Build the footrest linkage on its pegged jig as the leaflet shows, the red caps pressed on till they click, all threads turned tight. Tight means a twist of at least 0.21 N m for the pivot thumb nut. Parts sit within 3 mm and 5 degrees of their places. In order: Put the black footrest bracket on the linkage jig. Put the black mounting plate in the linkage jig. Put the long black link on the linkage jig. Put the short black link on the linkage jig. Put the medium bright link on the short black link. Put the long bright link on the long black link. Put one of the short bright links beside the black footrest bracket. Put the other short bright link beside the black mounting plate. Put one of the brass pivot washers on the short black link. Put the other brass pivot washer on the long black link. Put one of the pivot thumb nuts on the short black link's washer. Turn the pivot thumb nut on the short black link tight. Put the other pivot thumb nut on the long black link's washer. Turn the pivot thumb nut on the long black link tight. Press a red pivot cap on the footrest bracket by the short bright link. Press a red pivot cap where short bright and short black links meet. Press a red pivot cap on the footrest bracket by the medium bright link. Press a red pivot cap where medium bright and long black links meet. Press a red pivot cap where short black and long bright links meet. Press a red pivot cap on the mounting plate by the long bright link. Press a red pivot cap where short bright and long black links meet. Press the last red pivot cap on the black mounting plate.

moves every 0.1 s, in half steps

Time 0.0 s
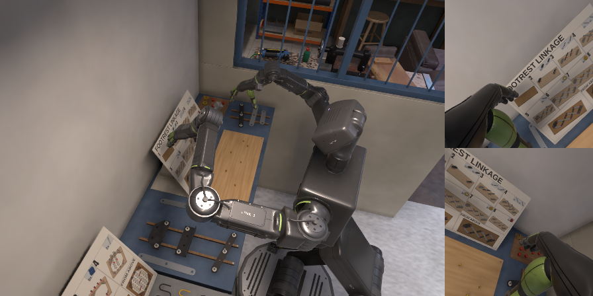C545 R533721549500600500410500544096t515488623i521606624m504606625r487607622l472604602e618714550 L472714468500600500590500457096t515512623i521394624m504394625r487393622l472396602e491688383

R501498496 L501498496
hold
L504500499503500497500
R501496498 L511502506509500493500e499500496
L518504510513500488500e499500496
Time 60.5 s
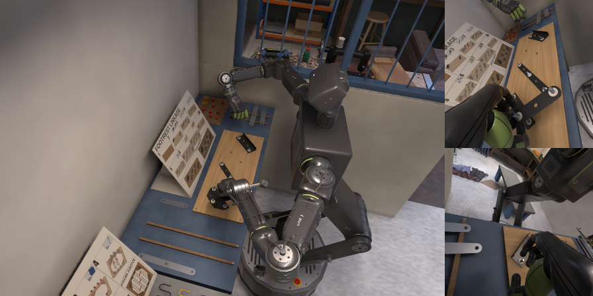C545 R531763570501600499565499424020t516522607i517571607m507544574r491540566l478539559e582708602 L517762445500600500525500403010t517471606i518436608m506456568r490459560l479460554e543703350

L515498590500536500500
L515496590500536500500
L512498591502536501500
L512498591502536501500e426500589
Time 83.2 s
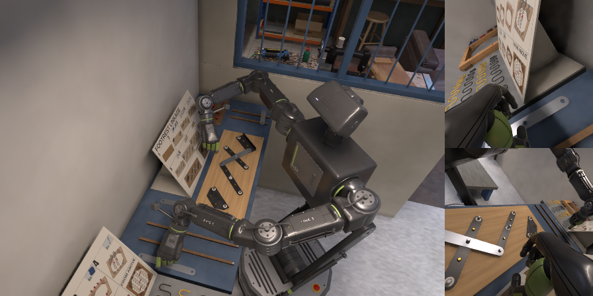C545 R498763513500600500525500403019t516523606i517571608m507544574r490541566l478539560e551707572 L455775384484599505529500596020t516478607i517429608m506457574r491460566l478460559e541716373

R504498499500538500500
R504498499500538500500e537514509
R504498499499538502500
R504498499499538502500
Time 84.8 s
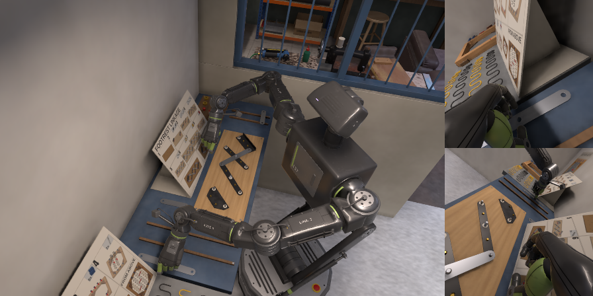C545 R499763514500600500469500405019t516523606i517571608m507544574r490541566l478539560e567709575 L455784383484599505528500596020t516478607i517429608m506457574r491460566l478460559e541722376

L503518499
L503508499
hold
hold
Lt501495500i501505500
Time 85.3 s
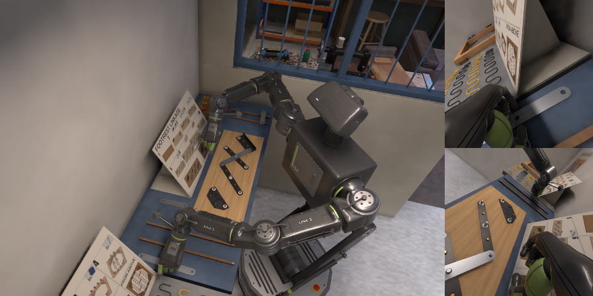C545 R499763514500600500469500405019t516523606i517571608m507544574r490541566l478539560e567709575 L455786383483598505528500596020t516478606i517429608m506457574r491460566l478460559e541723377

hold
Li501505500
Li500505500
Lt500498500i500505500
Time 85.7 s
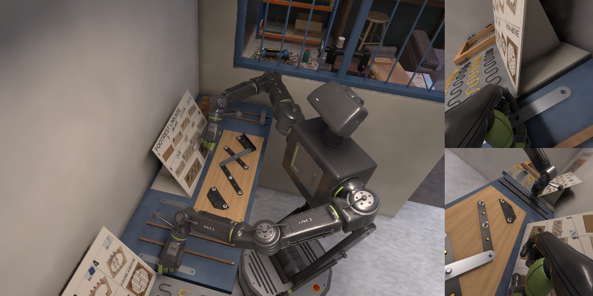C545 R499763514500600500469500405019t516523606i517571608m507544574r490541566l478539560e567709575 L455786383483598505528500596012t517473606i518435608m506457574r491460566l478460559e541723377

Lt500498500i500499500
Lt500500499i501502499
Lt500497498i501505497m500500498r499500498l501500499
Lt500494497i501508496m500500497r499500497l501500497
Li501508497m500500497
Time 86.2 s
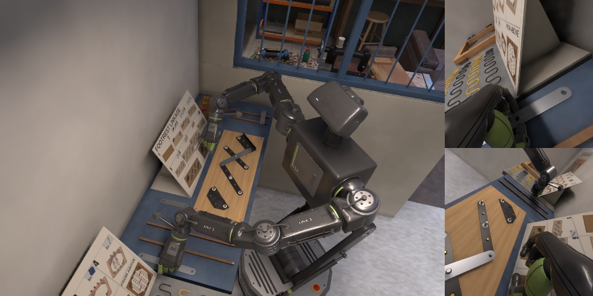C545 R499763514500600500469500405019t516523606i517571608m507544574r490541566l478539560e567709575 L455786383483598505528500596011t517472606i518435608m506457572r490460564l479460557e541723377

L503492499t500492497i501510496m500500497r500500497
L503482499m500500497r500500497l500500498
L503460499i502510496m500500497l500500498
L503438499500504500500m500500497r500500497l500499498
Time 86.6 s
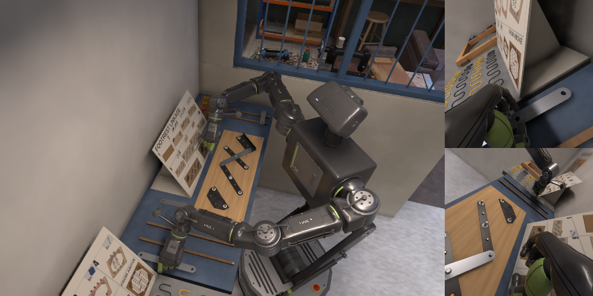C545 R499763514500600500469500405019t516523606i517571608m507544574r490541566l478539560e567709575 L455781383483598505529500596011t517472607i518436608m506457568r490460561l479460555e541721375

L508426507500512500500e501456468
L516424520502524501500m500500497r500499497l500499498
L525436536500534500500
L535450551500538500500
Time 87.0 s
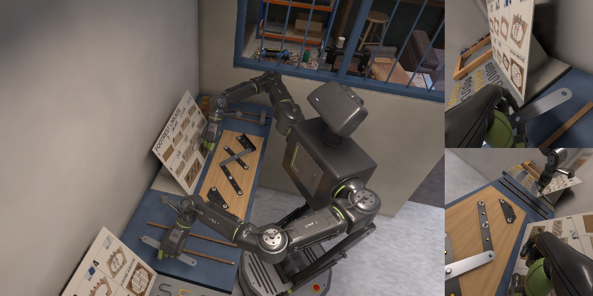C545 R499763514500600500469500405019t516523606i517571608m507544574r490541566l478539560e567709575 L459767389484598508547501588011t517472607i518436608m506457565r490459558l478459552e543713366

L541464559501538498500m500499498r500499498l500499498
L542474561501536498500
L543484566500536500500
L543488566502536501500t501492496m500499499r500498499e504492489
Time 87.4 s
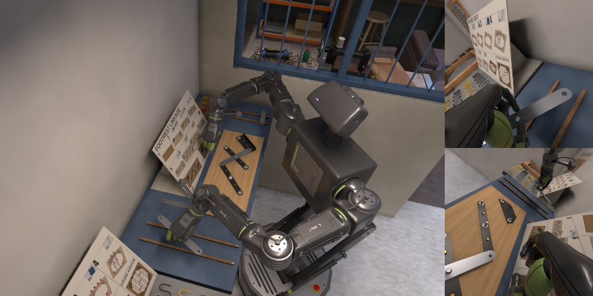C545 R499763514500600500469500405019t516523606i517571608m507544574r490541566l478539560e567709575 L468762403487598511569501572011t517472607i518436608m506455563r490458556l478458551e545711360

L544492566503538499500e503494492
L544496566501536498500e501498498
L544496566500536500500e500498500
L544498566500538500500e500500500
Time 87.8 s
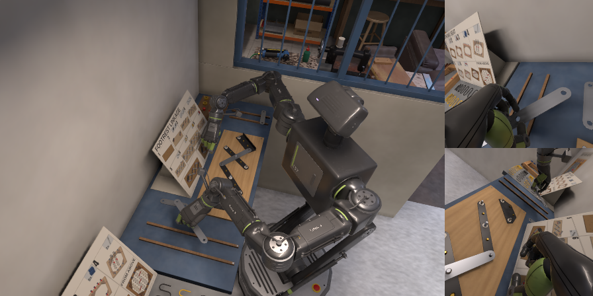C545 R499763514500600500469500405019t516523606i517571608m507544574r490541566l478539560e567709575 L477762417491599514586500551012t518472607i518436608m506455563r490457555l478458551e546710359

L543496566502538501500e499500502
Re501510498 L544498566502536501500e495502507
L544496568500536500500e493498513
L544498568501536498500e492502516
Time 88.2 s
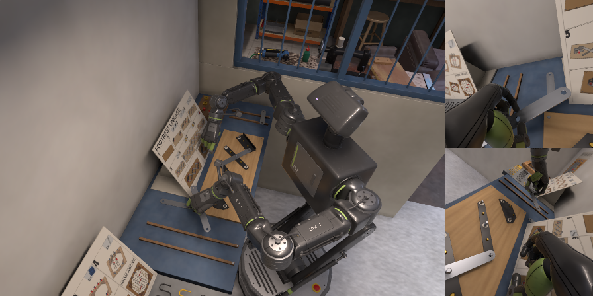C545 R499763514500600500469500405019t516523606i517571608m507544574r490541566l478539560e567710575 L486762432495599516597500526012t518472607i518436608m506455563r490457555l478458551e545710360

L544496568501536498500e492498516
L544498566500536500500e491500518
L543496564500536500500e491500520
L544496566502538501500e490498522
